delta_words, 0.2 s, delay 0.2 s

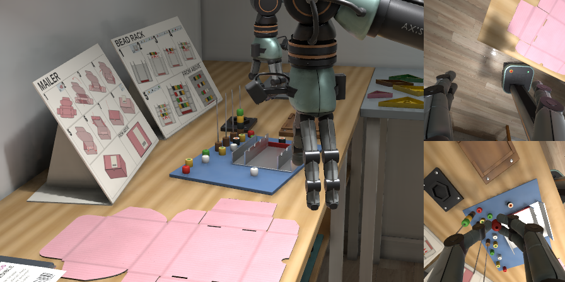R 128 462 1747, 1 100 0, 66 -1 -75, 7, tips 0 -12 145, 12 12 146, -12 13 146. L 120 337 857, 0 100 0, -8 0 100, 126, tips 0 75 145, 12 -74 147, -12 -74 147. Base. Camera 599, -1 32 95, 100 2 0

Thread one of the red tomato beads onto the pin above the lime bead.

R left 63 up 51 away 33 close 7t500508497i500494498m500495499 L right 0 B500500500
